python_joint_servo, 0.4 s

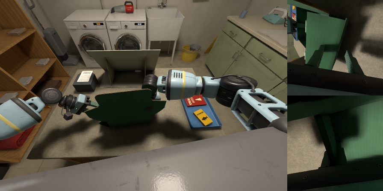R joints 89 26 -92 91 71 -80 -112, 478 -103 22, 0 0 -100, 3 100 0, 9. L joints 73 51 -70 92 109 -58 -157, 486 173 75, -1 -72 -70, 1 70 -72, 54. Torso joints 465. Base. Head -10 52. Camera 150 -13 576, 61 -11 -78, -18 -98 0
right.servo_j([1.546, 0.450, -1.602, 1.585, 1.246, -1.390, -1.947])
right.gripper.move(0.009)
left.servo_j([1.272, 0.885, -1.224, 1.609, 1.911, -1.004, -2.741])
left.gripper.move(0.054)
torso.move(0.465)
base.move(0.000, 0.000, 0.000)
head.move(-0.178, 0.900)

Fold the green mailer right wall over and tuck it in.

right.servo_j([1.541, 0.450, -1.603, 1.580, 1.246, -1.384, -1.952])
right.gripper.move(0.008)
left.servo_j([1.346, 0.801, -1.295, 1.666, 1.754, -0.987, -2.522])
left.gripper.move(0.050)
head.move(-0.176, 0.899)
